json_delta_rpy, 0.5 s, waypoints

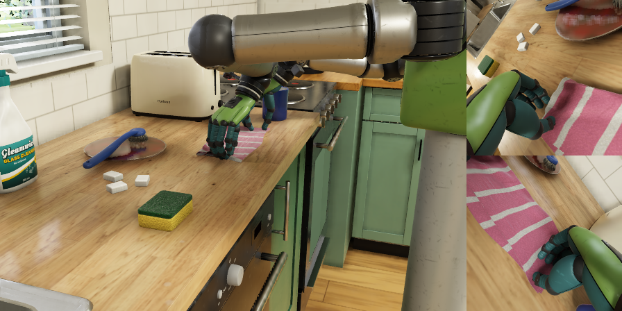R 546 -83 16, 0 0 -100, 76 65 1, 23, tips 15 28 124, 21 66 125, 4 66 125, -12 66 121, -28 68 110. L 489 167 19, 0 1 -100, -26 -97 -1, 21, tips 15 -29 124, 21 -65 125, 4 -65 125, -12 -65 121, -27 -68 109. Camera -150 1097 391, 52 -79 -32, -83 -55 1

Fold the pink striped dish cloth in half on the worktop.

{"right": {"position": {"x": 0.1, "y": 0.2, "z": 1.0}, "rotation": {"roll": 0.0, "pitch": -0.1, "yaw": 0.0}, "grip": 0.24, "thumb": {"thumb_x": 0.8, "thumb_y": -1.4, "thumb_z": 0.4}, "index": {"index_x": -0.1, "index_y": -0.6, "index_z": 0.1}, "middle": {"middle_x": 0.0, "middle_y": 0.2, "middle_z": 0.0}, "little": {"little_x": -0.1, "little_y": 0.1, "little_z": 0.0}}, "left": {"position": {"x": 6.7, "y": 18.1, "z": 28.6}, "rotation": {"roll": -0.1, "pitch": 0.0, "yaw": -1.0}, "grip": 0.33, "thumb": {"thumb_x": -0.1, "thumb_y": 7.0, "thumb_z": 0.0}, "index": {"index_x": 0.0, "index_y": -7.4, "index_z": 0.0}, "middle": {"middle_x": 0.0, "middle_y": -6.8, "middle_z": 0.1}, "ring": {"ring_x": 0.0, "ring_y": -7.2, "ring_z": 0.0}, "little": {"little_x": 0.0, "little_y": -7.0, "little_z": 0.0}}}
